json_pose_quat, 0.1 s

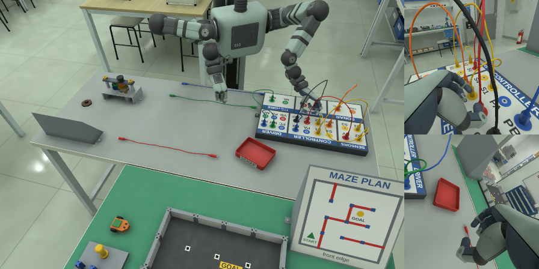R 504 -242 183, 0 0 -100, 100 1 0, 14, tips 14 21 90, 14 58 91, 5 37 62, -8 34 55. L 603 136 81, 59 -33 -73, -52 -85 -3, 14, tips 14 -21 90, 14 -58 92, 5 -37 62, -8 -34 55. Base. Camera 1362 -510 925, -67 14 -73, 25 97 -5
{"right": {"position": [0.504, -0.242, 0.183], "rotation": [0.000, -0.705, -0.709, -0.001], "gripper": 0.014, "thumb": [0.014, 0.021, 0.090], "index": [0.014, 0.058, 0.091], "middle": [0.005, 0.037, 0.062], "ring": [-0.008, 0.034, 0.055]}, "left": {"position": [0.603, 0.136, 0.081], "rotation": [0.085, 0.895, -0.257, 0.356], "gripper": 0.014, "thumb": [0.014, -0.021, 0.090], "index": [0.014, -0.058, 0.092], "middle": [0.005, -0.037, 0.062], "ring": [-0.008, -0.034, 0.055]}, "base": [0.000, 0.000, 0.000]}

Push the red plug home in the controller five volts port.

{"right": {"thumb": [0.015, 0.021, 0.090], "index": [0.014, 0.057, 0.091], "middle": [0.005, 0.037, 0.063]}, "left": {"position": [0.605, 0.134, 0.076], "gripper": 0.011, "thumb": [0.014, -0.024, 0.090], "index": [0.014, -0.054, 0.092]}}
